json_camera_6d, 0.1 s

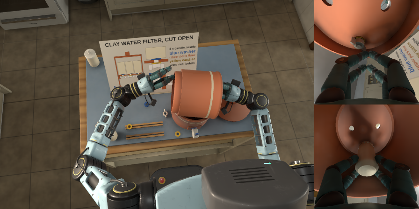R 190 -79 916, -94 -31 -11, 1 30 -95, 33, tips 19 -24 130, 19 25 130, -19 24 130, -19 -24 130. L 51 -122 922, 90 -42 -14, 2 -29 96, 0, tips 19 11 130, 19 -3 128, -19 -7 130, -19 8 130. Base. Camera 1941, 0 -32 -95
{"right": {"position": [0.190, -0.079, 0.916], "rotation": [-0.331, 0.900, 0.284, 0.009, 0.304, -0.953], "gripper": 0.033, "thumb": [0.019, -0.024, 0.130], "index": [0.019, 0.025, 0.130], "middle": [-0.019, 0.024, 0.130], "ring": [-0.019, -0.024, 0.130]}, "left": {"position": [0.051, -0.122, 0.922], "rotation": [0.440, 0.861, 0.254, 0.017, -0.291, 0.957], "gripper": 0.000, "thumb": [0.019, 0.011, 0.130], "index": [0.019, -0.003, 0.128], "middle": [-0.019, -0.007, 0.130], "ring": [-0.019, 0.008, 0.130]}, "base": [0.000, 0.000, 0.000]}

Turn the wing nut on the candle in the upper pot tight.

{"right": {"position": [0.190, -0.079, 0.917], "rotation": [-0.332, 0.900, 0.282, 0.014, 0.304, -0.953], "gripper": 0.019, "thumb": [0.018, -0.002, 0.122], "index": [0.023, -0.010, 0.113], "middle": [-0.015, -0.010, 0.113], "ring": [-0.015, 0.010, 0.113]}, "left": {"position": [0.046, -0.114, 0.919], "rotation": [0.320, 0.942, 0.101, 0.074, -0.131, 0.989], "gripper": 0.016, "thumb": [0.019, 0.016, 0.131], "index": [0.019, -0.016, 0.131], "middle": [-0.019, -0.014, 0.131], "ring": [-0.019, 0.014, 0.131]}, "base": [0.000, 0.000, 0.000]}
